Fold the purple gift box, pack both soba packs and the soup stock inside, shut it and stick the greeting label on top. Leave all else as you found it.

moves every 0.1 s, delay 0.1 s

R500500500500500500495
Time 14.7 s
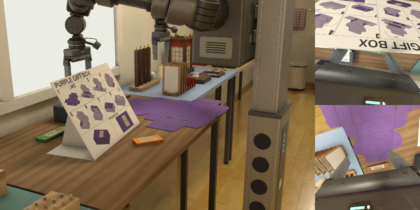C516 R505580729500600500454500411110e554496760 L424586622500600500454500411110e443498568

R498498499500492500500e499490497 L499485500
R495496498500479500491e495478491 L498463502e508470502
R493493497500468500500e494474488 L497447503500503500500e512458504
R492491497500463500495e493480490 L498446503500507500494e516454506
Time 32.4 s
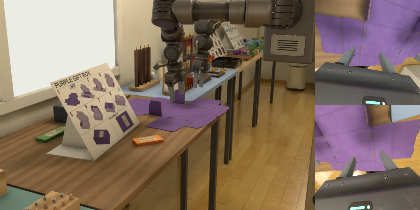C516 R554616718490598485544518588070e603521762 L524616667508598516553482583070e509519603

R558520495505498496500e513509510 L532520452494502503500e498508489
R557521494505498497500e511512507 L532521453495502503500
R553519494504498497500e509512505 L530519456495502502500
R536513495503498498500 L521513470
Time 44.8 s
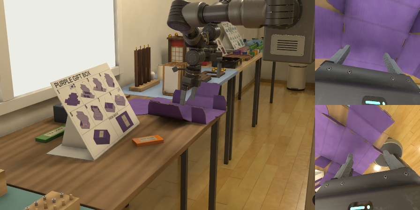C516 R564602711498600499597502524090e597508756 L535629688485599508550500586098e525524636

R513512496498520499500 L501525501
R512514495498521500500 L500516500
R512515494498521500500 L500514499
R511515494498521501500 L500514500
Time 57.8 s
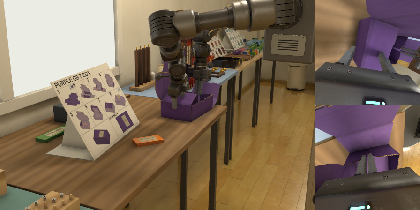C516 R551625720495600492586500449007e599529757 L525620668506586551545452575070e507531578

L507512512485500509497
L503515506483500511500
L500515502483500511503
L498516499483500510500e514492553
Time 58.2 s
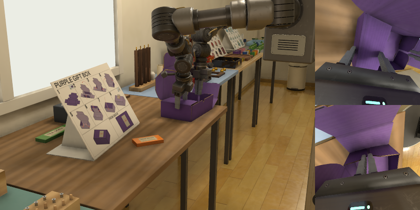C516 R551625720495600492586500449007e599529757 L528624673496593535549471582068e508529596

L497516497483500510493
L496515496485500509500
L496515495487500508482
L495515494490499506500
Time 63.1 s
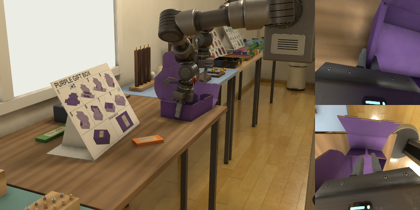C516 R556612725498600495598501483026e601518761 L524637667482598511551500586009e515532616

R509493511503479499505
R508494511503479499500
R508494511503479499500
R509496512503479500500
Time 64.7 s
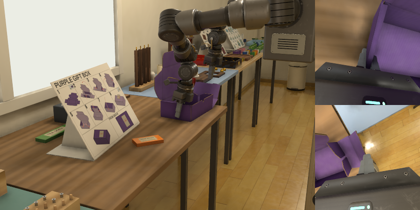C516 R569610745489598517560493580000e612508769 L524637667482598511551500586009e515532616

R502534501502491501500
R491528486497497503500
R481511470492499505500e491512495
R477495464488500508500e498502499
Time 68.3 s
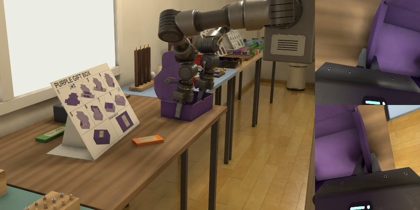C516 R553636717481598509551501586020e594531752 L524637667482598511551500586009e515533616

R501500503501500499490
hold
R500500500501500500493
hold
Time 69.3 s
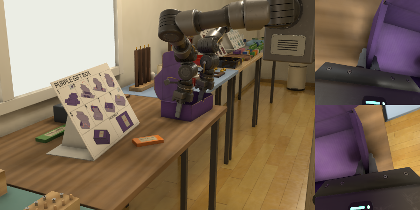C516 R554636718482598511551500586009e594531751 L524637667482598511551500586009e515533616

R499509499
R499511499500500500497
R499511499
R499512499499500500504
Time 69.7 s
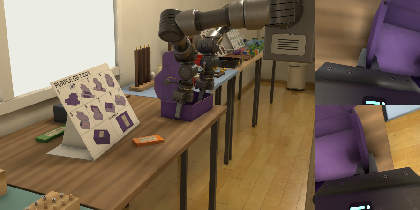C516 R554636718482598511551499586010e593531750 L524637667482598511551500586009e515533616

R499511499
R499512499
hold
hold
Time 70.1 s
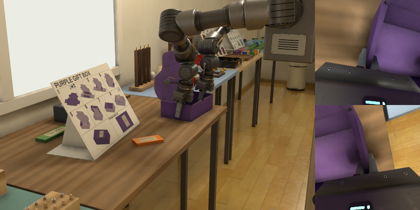C516 R554638718482598511551500586010e593532750 L524637667482598511551500586009e515533616

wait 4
L499501500
hold
hold
hold
R499504499499500500516 L499501501500500500516
R499501499
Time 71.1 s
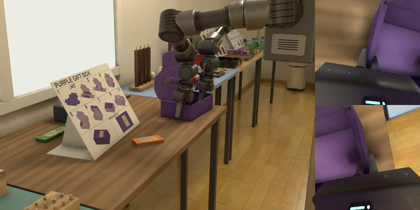C516 R554638718482598511551500586009e593532750 L524637667482598511551500586009e515533616

hold
R500499500
hold
hold
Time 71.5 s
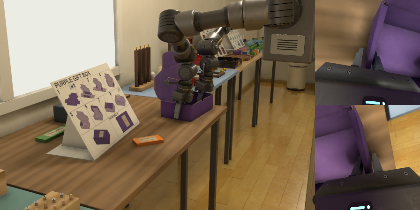C516 R553638718482598510551500586025e593532750 L524638667482598511551500586025e515533616

hold
hold
hold
hold
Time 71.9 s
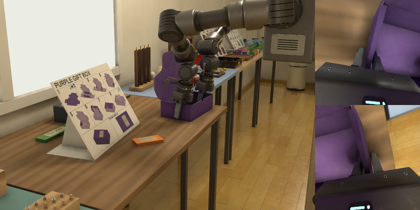C516 R553638718482598510551500586025e593532750 L524638667482598511551500586025e515533616

hold
hold
hold
R501500499
hold
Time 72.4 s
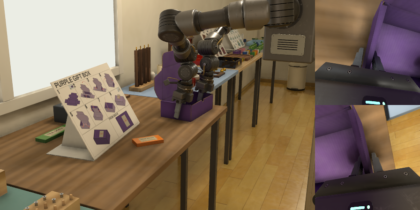C516 R554638718482598510551500586025e593532750 L524638667482598511551500586025e515533616

hold
hold
R500477500 L500477499
R501455499 L501455499
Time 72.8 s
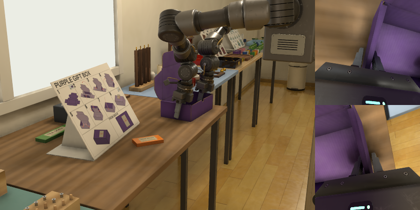C516 R554638718482598510551500586025e593532750 L524638667482598511551500586025e515533616

R503440498 L502440496500499500500
R508447496500502499505 L504446491499496499500
R509464496500509499500e498472499 L504461488499490499500
R509482496499516498506 L505477487499483498500
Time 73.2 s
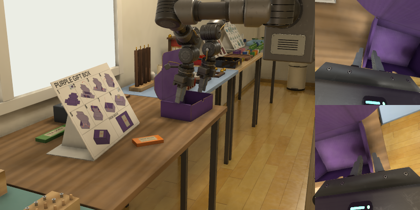C516 R555618717482598511552500585030e594519753 L525617666482598510548500588025e512520613

R510495495499519498500 L506488484499479497500
R511497495498520498505 L507489482499479497500e499490496
R513497493498520499500 L507488480499479497500
R514497493499521499505 L509487479499479497500
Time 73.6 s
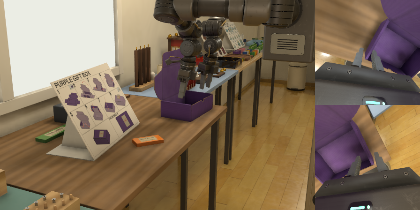C516 R559615715487598513572501570040e593515752 L527612659483598505524499597025e512515611

R515497492499520499500 L509488479499479497500e499489494
R514497492499520498505 L509489480499479497500e500481496
R514497492498520498500e495493494 L508489480499479497500e499481493
R514498493498521499505e494488492 L509488480500479497500e499486491
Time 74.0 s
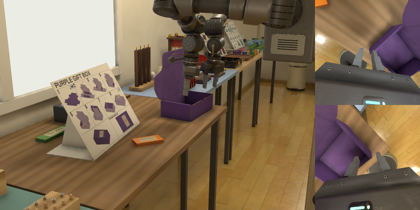C516 R565614712492599514588500548050e592516751 L531607652486599500496499600025e511510609

R515498493498520499500e496490494 L509488480500479497500
R514497492498520499504 L509488480500479497500
R514497492498520499500 L509489481500479497500
R514497492498520500505 L509489481501479497500
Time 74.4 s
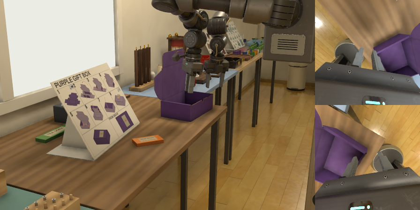C516 R570613709497599513597500523059e591513749 L534603644490599497469500595025e510505604

R514498492498520500500 L509488481501479497500
R514497492498520500505 L508488481501479497500
R514497491498521500500e499495498 L509488481501479497500
R514497491498521500505e498489497 L509489481502479498500
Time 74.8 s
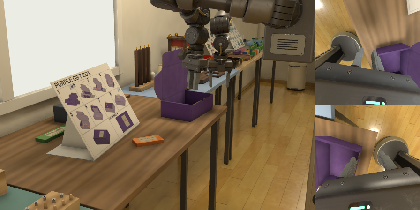C516 R576612706500599511600501496069e591513749 L538598637495600497443500582025e509502597

R514498492498520500500e498490496 L509488481502479498500
R514498492498520500503 L509488481502479498500
R514498492498520500500 L509488481502479497500
R513497492498521500500 L508489482502480498500
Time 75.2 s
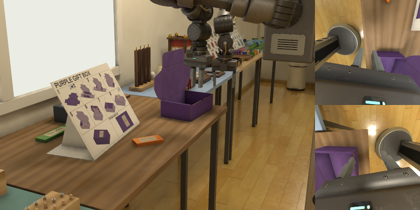C516 R581611703502600508595501469077e591511748 L541594630498600499423499564025e508500589

R513497491498520501500 L505493488501486498500
R513497491498520501500
R514497492499520501500
R514498493499521501500
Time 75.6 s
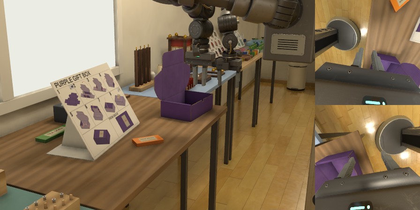C516 R586610700503600505583501445077e591511749 L543591626500600500414500551025e508498583

R513498492499520501500
R513497491498520501500
R513497491498520501500e499497498
R513497492498520502500e499497498
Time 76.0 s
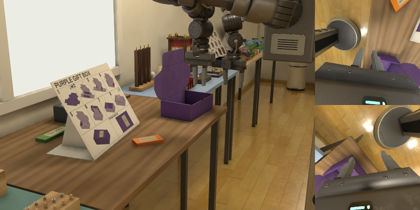C516 R591609697502600502566500425077e591512749 L543591626500600500414500551025e508498583

R513497493499520502500
R512497492499519501500
R509498495499513500500
hold
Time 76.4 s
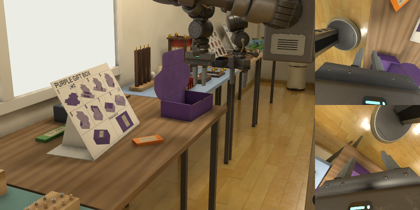C516 R596608695500600501544500410077e590511748 L543591626500600500414500551025e508498583

R501500500
hold
hold
B501500503
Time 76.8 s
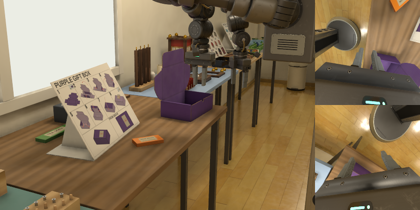C516 R596608694501600500542500409077e590511748 L543591626500600500414500551025e508498583

B505500511
B511500524
L499500499 B517501538
R497501499 B522501549
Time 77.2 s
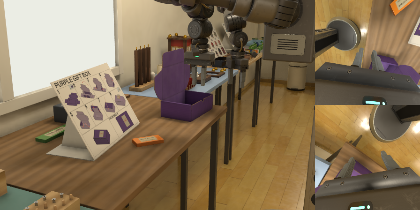C516 R591608693500600500546500411077e585511747 L541591623500600500412500547025e508498580

B527501559
B530502566
B533502575
L500500499 B535503578
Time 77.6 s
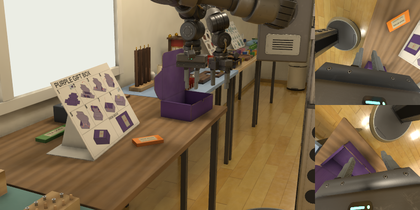C516 R570608687501600500561500421077e557511739 L533591608500600500405500531025e508498562

B536503580
R499500499 B536503580
B535503577
B533503573
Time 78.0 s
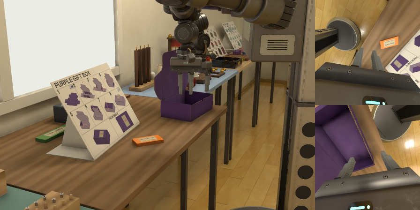C516 R544608673501600500578500437077e520511721 L527591588500600500400500508025e513498537

B530502565
B526502557
B522501548
B516501536
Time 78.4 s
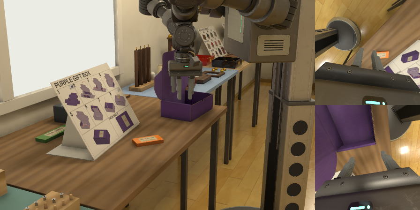C516 R527608657501600501588500453077e492511699 L525591571500600500401500489025e522498518

B511501524
R501499502 L501499502 B505501512
hold
L500499502
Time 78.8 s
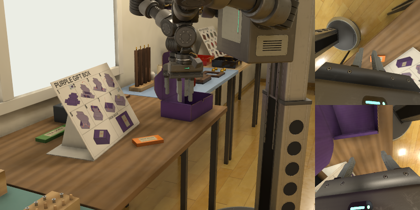C516 R522608652501600501591500458077e483511690 L525591566500600500401500484025e526498511

R501500501
hold
hold
R489480493
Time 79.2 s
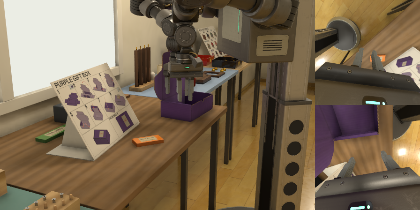C516 R522608653500600501591500458077e483511690 L525591566500600500401500484025e526498511

R478461487
R467448487
R465451493
R459457507
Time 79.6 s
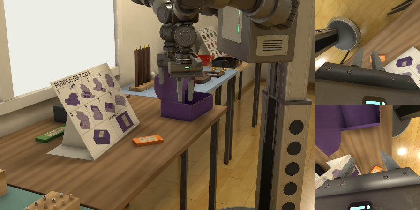C516 R514594649500600501591500458077e484500693 L525591566500600500401500484025e526498511

R456465520
R455474533e512481551
R455480540e514486551
R456488545e514493550 L500500501
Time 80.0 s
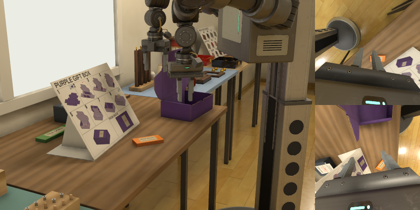C516 R497581656501600500591500458077e488489709 L525591566500600500401500484025e526498511

R459495547
R463504549
R467511551 L500500500
R471519553
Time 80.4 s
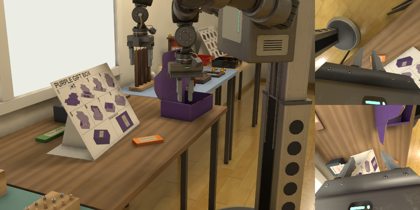C516 R481580674501600500591499458077e493488727 L525591566500600500401500484025e526498511

R474523552500500501500e513517536
R476526552e512518530
R476527552e512517528
R477527552e511517524
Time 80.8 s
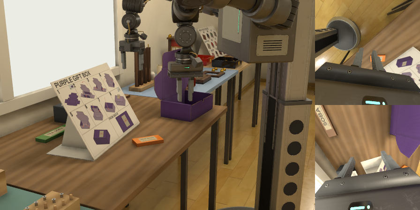C516 R471589694501600500591499458077e497495741 L525591566500600500401500484025e526498511

R477527552
R476527552
R476527553
R476527552e506523513
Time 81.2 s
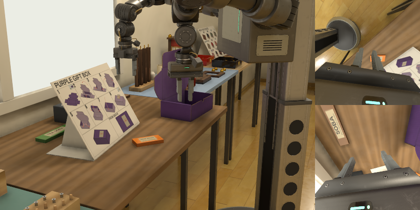C516 R461599713501600500591499458077e501502750 L525591566500600500401500484025e526498511

R476527552e503523508
R477527551e500523503
R476527552e498525501
R476527551e495526494
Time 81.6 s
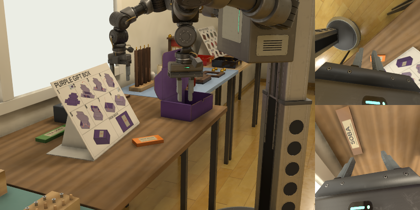C516 R452610733501600500591499458077e502510753 L525591566500600500401500484025e526498511

R477525548
R484516531
R493507514
hold
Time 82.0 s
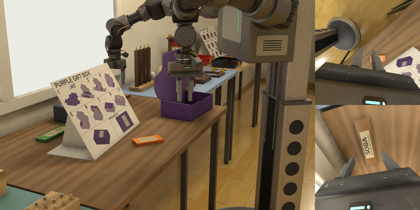C516 R444618749501600500591499458077e500519750 L525591566500600500401500484025e526498511

R500499498
hold
R499500498
hold
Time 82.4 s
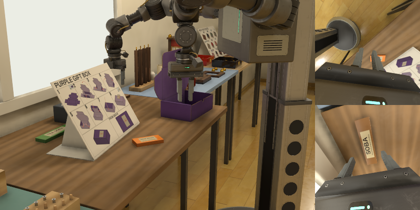C516 R444618749500600500591500458077e499519750 L525591566500600500401500484025e526498511

R499501498
hold
R500500500
hold
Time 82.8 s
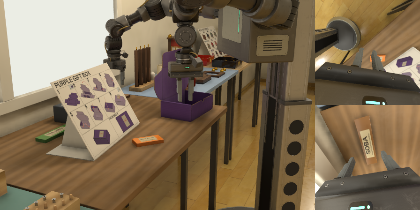C516 R444618748500600500591500458077e499520749 L525591566500600500401500484025e526498511

hold
R503520503
R505540505
R506549505
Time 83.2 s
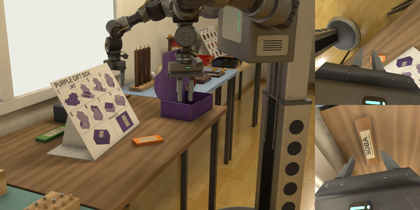C516 R445622749500600500591500458077e499521749 L525591566500600500401500484025e526498511

R503542504
R502533502
R502526501
R501515499
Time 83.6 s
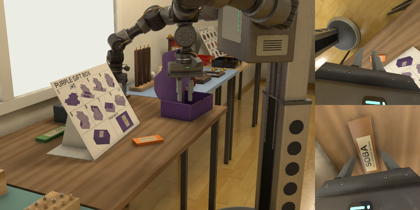C516 R446637750500600500591500458077e498532746 L525591566500600500401500484025e526498511

hold
R500501500
R500500500500500500470
hold
hold
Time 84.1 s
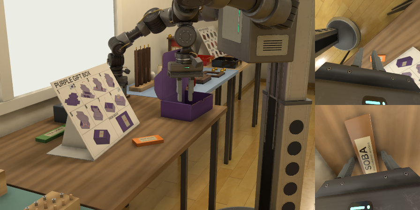C516 R446640750500600500591500458077e498536744 L525591566500600500401500484025e526498511

hold
hold
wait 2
R500500500500500500494
hold
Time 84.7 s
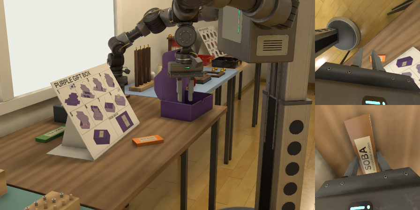C516 R446640750500600500591500458052e498536744 L525591566500600500401500484025e526498511

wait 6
R500499501
hold
hold
hold
R504479492
R508459482
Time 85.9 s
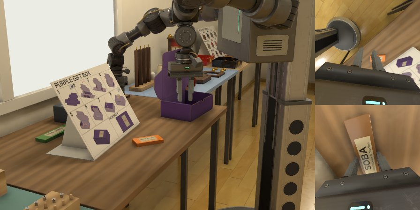C516 R446640750500600500591500458052e498536744 L525591566500600500401500484025e526498511

R513448469e512458526
R518453460e511463518
R520457454
R520459453
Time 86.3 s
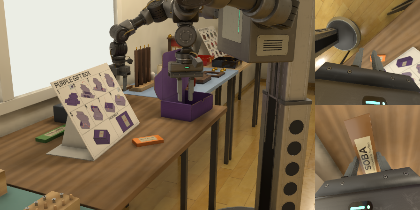C516 R452623739499600501591501458052e502523753 L525591566500600500401500484025e526498511

R521460453
R521460453
R521460452
R521460452e494476490
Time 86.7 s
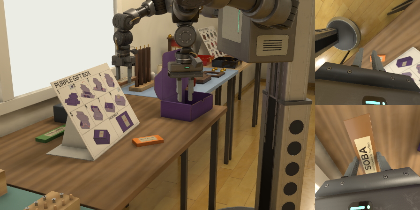C516 R459608721500600500591501458052e503514755 L525591566500600500401500484025e526498511

R521460451e492468485
R521460451e491464481
R521461451e490461475
R520462450e490465474
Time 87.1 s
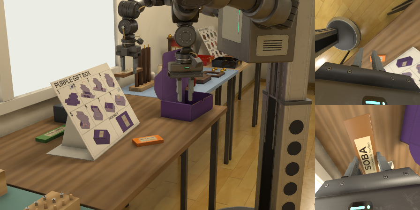C516 R467593704500600500591501458052e501503750 L525591566500600500401500484025e526498511

R518466447e487472468
R516471444e485476462
R512477441e485471453
R510481438e485473448
